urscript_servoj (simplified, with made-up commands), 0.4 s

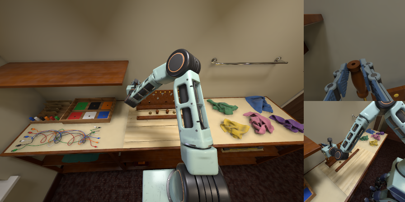R joints 3 52 42 110 31 -70 139, 702 229 337, 98 -1 -21, -1 -100 0, 28. Torso joints 454. Base. Camera 0 131 814, 71 -3 -70, -4 -100 0
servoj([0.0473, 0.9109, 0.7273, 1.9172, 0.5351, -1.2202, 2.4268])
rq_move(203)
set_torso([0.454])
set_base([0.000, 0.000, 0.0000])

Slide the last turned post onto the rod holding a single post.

servoj([-0.0586, 1.0593, 0.7007, 1.7982, 0.6215, -1.3766, 2.4223])
rq_move(218)
